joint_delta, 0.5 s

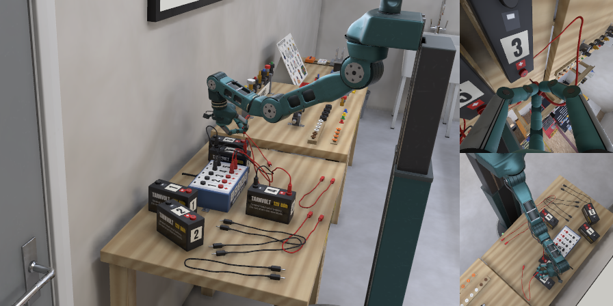R joints 20 50 56 -8 -108 107, 514 -283 152, -47 -58 -67, -42 -51 75, 5, tips 0 -5 150, 12 7 151, -12 7 151. Torso joints 680. Base. Camera 19 1632 888, 25 -89 -39, -95 -30 6

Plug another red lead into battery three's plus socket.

R501500492504507503495t500500500i481496489m519496489 B500500500
